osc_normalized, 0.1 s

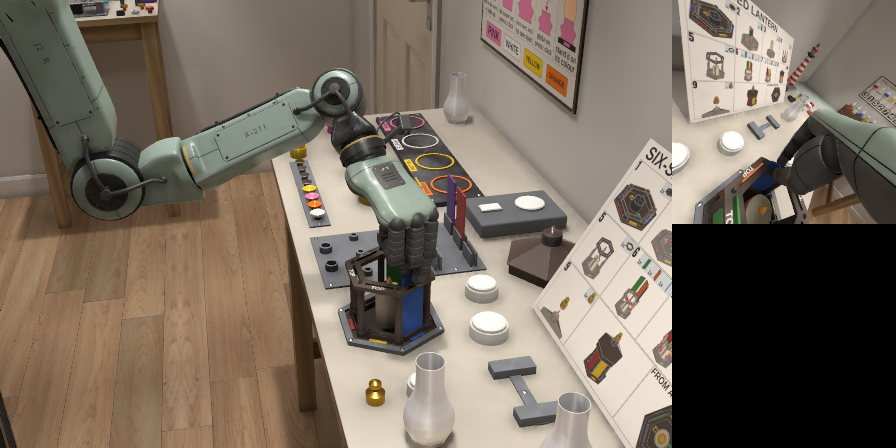R 507 -278 963, 1 -13 -99, 8 -99 13, 0, tips 20 46 148, 22 68 150, 8 54 76, -13 51 67. Base. Camera 20 -1108 1556, 36 80 -47, 90 -43 -3

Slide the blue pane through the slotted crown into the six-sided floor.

[0.000, 0.000, 0.056, 0.000, -0.001, 0.014, 0.87, 0.000, -0.012, 0.005, -0.001, -0.009, 0.004, 0.000, -0.019, 0.026, 0.000, -0.006, 0.020, 0.000, 0.000, 0.000]
